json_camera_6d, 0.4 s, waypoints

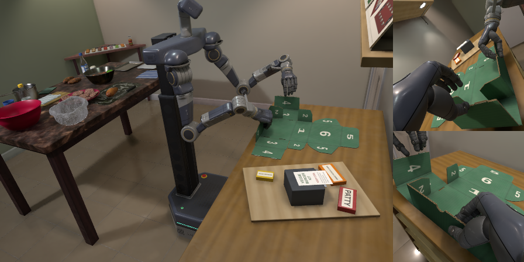R 362 -46 1458, 24 49 84, 97 -11 -21, 0, tips 21 36 123, 21 48 125, 5 43 123, -11 42 119, -28 49 110. L 507 -212 1558, 3 100 1, 19 -2 98, 33, tips 16 -24 125, 21 -71 126, 4 -71 125, -12 -72 122, -27 -74 109. Base. Camera 752, -11 -87 -48
{"right": {"position": [0.362, -0.046, 1.458], "rotation": [0.012, -0.862, 0.506, 0.972, -0.110, -0.210], "gripper": 0.000, "thumb": [0.021, 0.036, 0.123], "index": [0.021, 0.048, 0.125], "middle": [0.005, 0.043, 0.123], "ring": [-0.011, 0.042, 0.119], "little": [-0.028, 0.049, 0.110]}, "left": {"position": [0.507, -0.212, 1.558], "rotation": [-0.982, 0.024, 0.188, 0.188, -0.017, 0.982], "gripper": 0.033, "thumb": [0.016, -0.024, 0.125], "index": [0.021, -0.071, 0.126], "middle": [0.004, -0.071, 0.125], "ring": [-0.012, -0.072, 0.122], "little": [-0.027, -0.074, 0.109]}, "base": [0.000, 0.000, 0.000]}

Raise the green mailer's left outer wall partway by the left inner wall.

{"right": {"position": [0.366, -0.037, 1.464], "rotation": [0.019, -0.860, 0.510, 0.974, -0.098, -0.203], "gripper": 0.000, "thumb": [0.021, 0.071, 0.103], "index": [0.018, 0.028, 0.113], "middle": [0.005, 0.038, 0.119], "ring": [-0.011, 0.042, 0.119], "little": [-0.028, 0.049, 0.110]}, "left": {"position": [0.466, -0.187, 1.486], "rotation": [-0.983, 0.019, 0.181, 0.175, -0.174, 0.969], "gripper": 0.032, "thumb": [0.016, -0.023, 0.124], "index": [0.021, -0.072, 0.125], "middle": [0.004, -0.071, 0.125], "ring": [-0.012, -0.072, 0.122], "little": [-0.027, -0.074, 0.109]}, "base": [0.000, 0.000, 0.000]}
